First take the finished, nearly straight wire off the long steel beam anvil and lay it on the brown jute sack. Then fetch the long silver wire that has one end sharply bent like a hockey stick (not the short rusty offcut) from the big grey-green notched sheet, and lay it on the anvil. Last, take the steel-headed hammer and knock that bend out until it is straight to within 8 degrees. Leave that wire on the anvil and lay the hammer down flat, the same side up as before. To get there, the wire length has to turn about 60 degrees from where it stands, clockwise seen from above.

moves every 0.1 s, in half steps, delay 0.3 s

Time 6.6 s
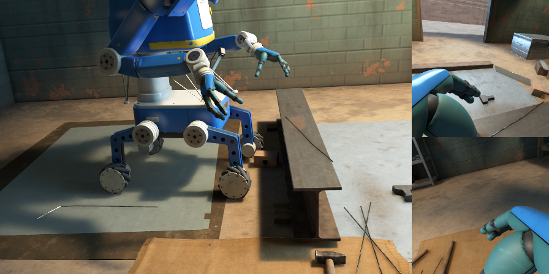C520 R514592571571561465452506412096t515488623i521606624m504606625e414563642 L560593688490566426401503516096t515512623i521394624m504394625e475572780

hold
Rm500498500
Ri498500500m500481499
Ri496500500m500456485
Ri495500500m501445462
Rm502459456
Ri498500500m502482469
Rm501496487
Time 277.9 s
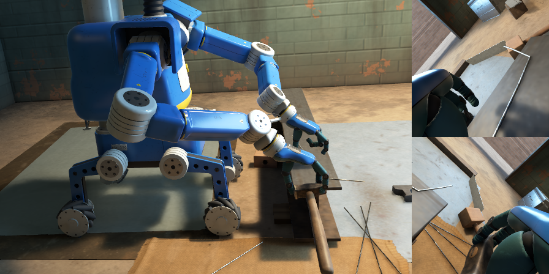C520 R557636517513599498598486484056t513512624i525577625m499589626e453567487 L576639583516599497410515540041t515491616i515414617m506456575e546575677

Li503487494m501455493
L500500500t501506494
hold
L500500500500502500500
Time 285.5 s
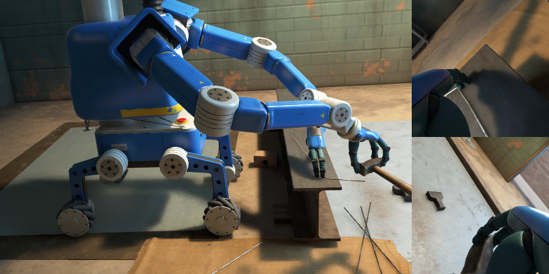C520 R607633541512599502591488540056t514512624i525577625m499589626e503574504 L576648573502600498507502600096t515537605i521371608m504367607e547569666

R501532508500494498500 Lm497527512
R501520504500496498500 Lt498494504i501500500
Lm497527512
Li501499499
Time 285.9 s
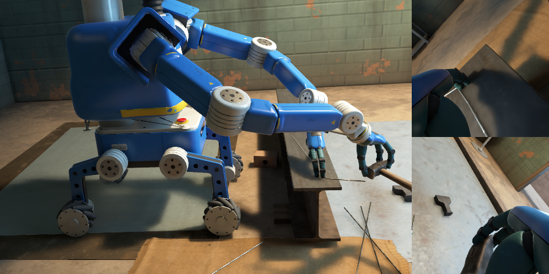C520 R612638545511599502586489549056t514512624i525577625m499589626e509577510 L576648573502600498507502600096t515537605i521371608m504368607e547569666

Lm497528512
hold
Lt499494505
R500504500 Lm497528512
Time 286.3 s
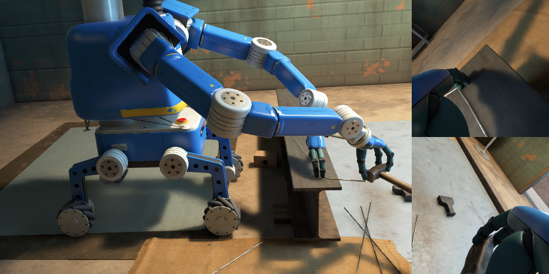C520 R612641545512599503585488551056t514512624i525577625m499589626e509579511 L576648573502600498507502600096t514537605i521371607m504368607e547569666

R500508500
hold
hold
R500504500 Lt500494505
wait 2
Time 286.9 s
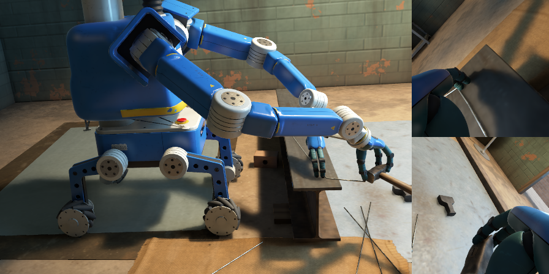C520 R612641545512599503586488550056t514512624i525577625m499589626e509579512 L576648573502600498507502600096t514537605i522370607m504369607e547569666

R500500498
R497498496
R493498495
R491502496
R489502494 Lt500494505
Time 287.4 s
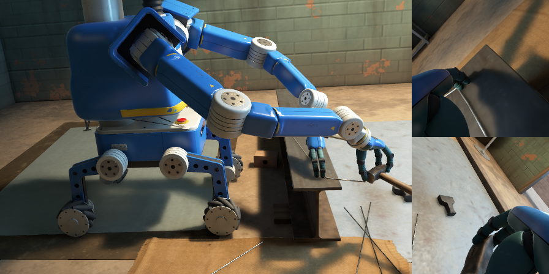C520 R612641545512599503586488550056t514512624i525577625m499589626e509579511 L576648573502600498507502600096t514537605i522370607m504369607e547569666

R491502494
R490502492
R493504493500502500500 Lt501494505
R493504493
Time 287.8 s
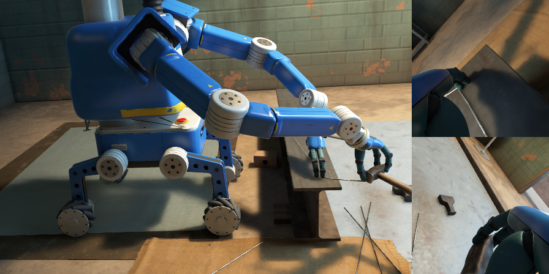C520 R610641544512599503586488550056t514512624i525577625m499589626e507579510 L576648573502600498507502600096t514537605i522370607m504369607e547569666

R493504493500504500500
R490504492
R490506490498504500500
R490508490498504500500
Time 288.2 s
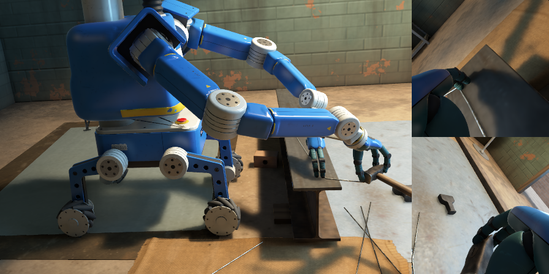C520 R609640543512599503586488550056t514513624i525578625m499589626e506578508 L576648573502600498507502600096t515537605i522370607m504369607e547569666

R492504491
R490502492500504500500
R490502492e494494491
R495504495e497494494
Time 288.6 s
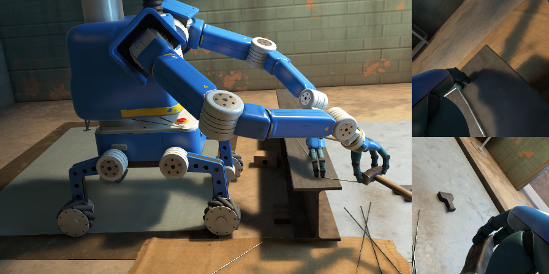C520 R607641541512599503587488548056t514513624i525578625m498590626e504578507 L576648573502600498508502600096t515537605i522370607m504369607e547569666

Lm497527512
R500504500498500498500
Lt500493505
Lt500493505
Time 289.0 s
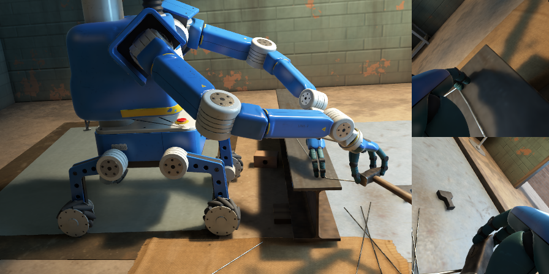C520 R606640539512599503588488546056t514513624i525578625m498590626e502577505 L576648573502600498508502600096t515537605i522370607m504369607e547569666

Lt500493506
R505502503500498500500
R514498508500494500500
R520498510500490500500
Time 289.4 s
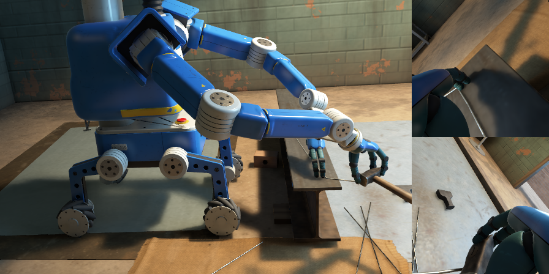C520 R606640539513599502588488546056t514513624i525578625m498590626e502577505 L576648573502600498508502600096t515537605i522370607m504369607e547569666

R522500508498488500500
R522502506498488500500
R520504506498488500500
R520504506500486498500
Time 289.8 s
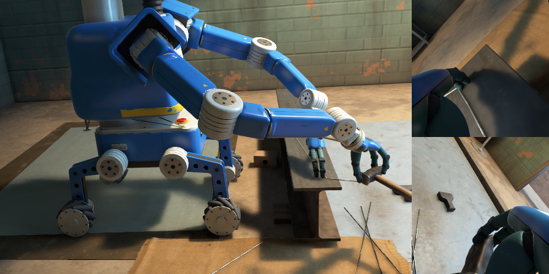C520 R607640541512599503586488549056t514513624i525578625m498590626e504577506 L576648573502600498508502600096t515537605i522370607m504369607e547569666

R520504506500486498500
R515508505500488500500
R509514502
R500522500498496500500
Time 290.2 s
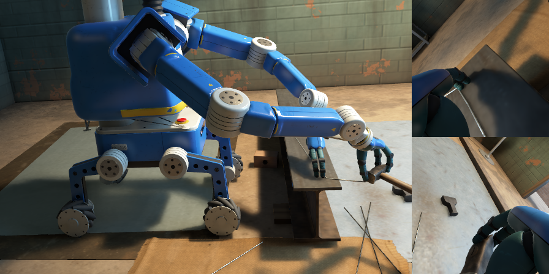C520 R611640542512599504582488556056t514513624i525578625m498590626e509578511 L576648573502600498508502600096t515537605i522370607m504369607e547569666

R498524498498498498500
R498520500
hold
Lt501493506
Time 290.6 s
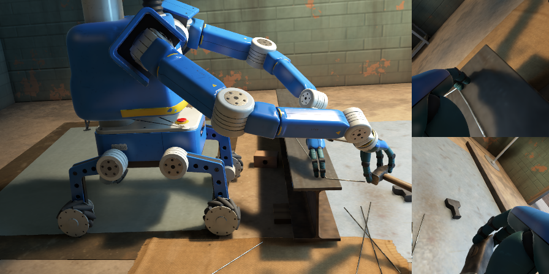C520 R613642542511599504578488561056t514513624i525578625m498590626e511579514 L576648573502600498508502600096t515537605i522370607m504369607e547569666

hold
hold
R498504500 Lm497526513
R496504499 Lt500493506
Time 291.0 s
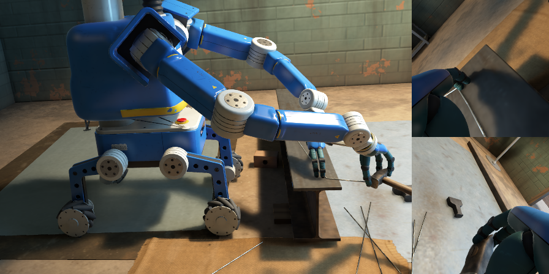C520 R613644542512599504578488562056t514513624i525578625m498590626e511580515 L576648573502600498508502600096t515537605i522370607m504369607e547569666

R492504500
R492504500
R491504498
R491504496500500500500 Lm497527512
R490504492
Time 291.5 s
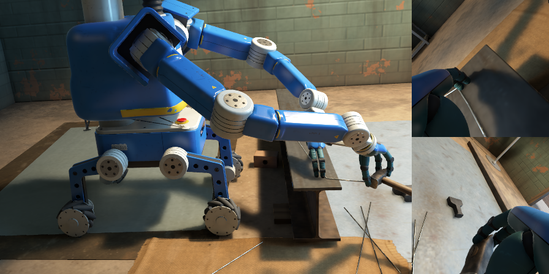C520 R612644542512599504578488561056t514513624i525578625m498590626e510580514 L576648573502600498508502600096t515537605i522370607m504368607e547569666

R491504494500502500500
R490504492
R491504494
R493504493
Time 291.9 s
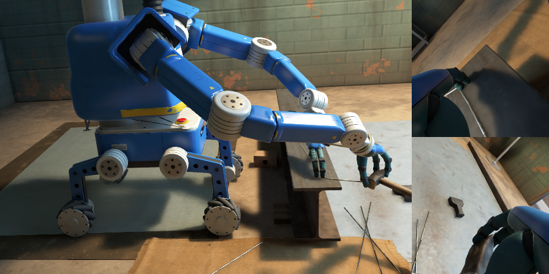C520 R611644542512599504578488561056t514513624i525578625m498590626e509581513 L576648573502600498508502600096t515537605i522370607m504368607e547569666

Lm497528512
R495506497
hold
Lt500492506
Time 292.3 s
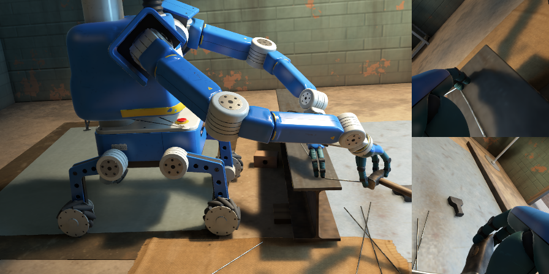C520 R610644541512599505578487561055t513514624i525579625m498591626e507581511 L576648573502600498508502600096t515537605i522370607m504368607e547569666

R493508497
R491508496
R489508494498498500500
R487508494t506540487i496472493m506474495 Lm497528511
R487508494500496500500
R487510494500496502500 Lt502492506
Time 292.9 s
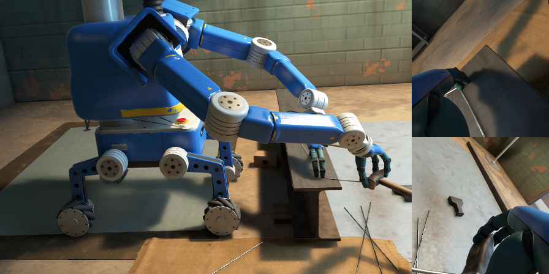C520 R609644540512599505578487561055t512515624i525579625m498592626e507581511 L576648573502600498508502600096t514537605i522370607m504369608e547569666

R489510494
hold
R495504497 Lt502493506m498528511
Lt503493506
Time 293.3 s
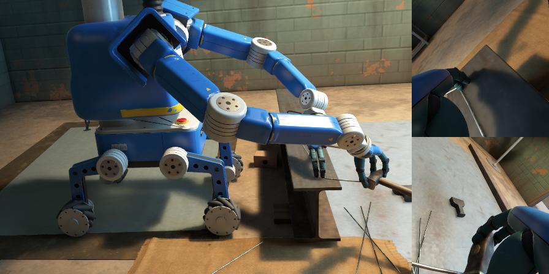C520 R608644540512599505577487563051t510518623i527577625m498593626e506581510 L576648573502600498508502600096t513537605i522370607m504369607e547569666

hold
L495550517
L494538513
L494522509m498527511
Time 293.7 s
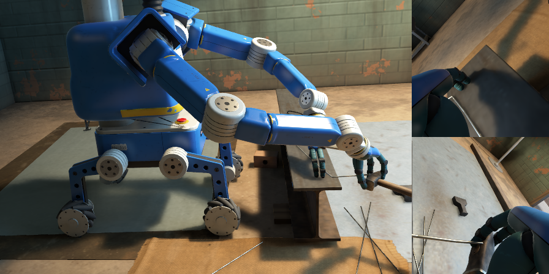C520 R606645539511599505577488563047t509520623i526571625m497593626e505581510 L576648573502600498508502600096t514537605i522370607m504370607e547569666

L495502507519494503500
L497486507516492501500t502495504m499525510
L498480513514482499500t501500500m500521508
L499482514510474498500t499505496m501511504
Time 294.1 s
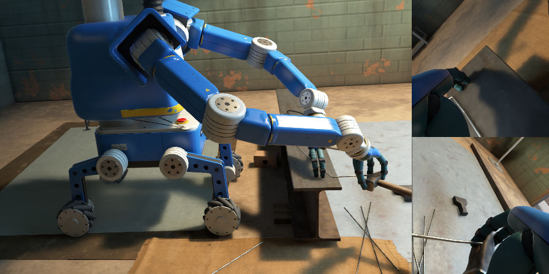C520 R607645539511599505577488563047t509520623i526571625m497593626e505581510 L576647572502600499508501600096t515535607i522370607m503371609e547568666

L499484518503466495500m501500501e515438505
L497486519499462494500t498504497m502486496
L496488521497460494500i499500500m501479491
L494490522495460497500m501482491
